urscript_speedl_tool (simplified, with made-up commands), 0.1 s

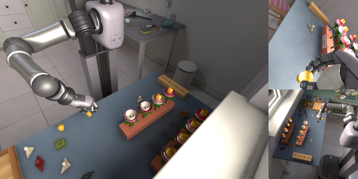R -168 471 338, 0 100 0, 97 0 26, 19, tips 13 22 104, 20 53 105, 6 54 105, -8 34 53. Base. Camera 549, 4 70 71, 100 -6 0

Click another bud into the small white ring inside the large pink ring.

speedl(in_tool([-0.060, 0.114, -0.107, 0.01, 0.00, 0.47]), a=5)
rq_move(241)
set_thumb([0.000, 0.000, 0.000])
set_index([0.000, 0.000, 0.000])
set_middle([0.000, 0.000, 0.000])
set_ring([0.000, 0.000, 0.000])
set_base([0.000, 0.000, 0.00])
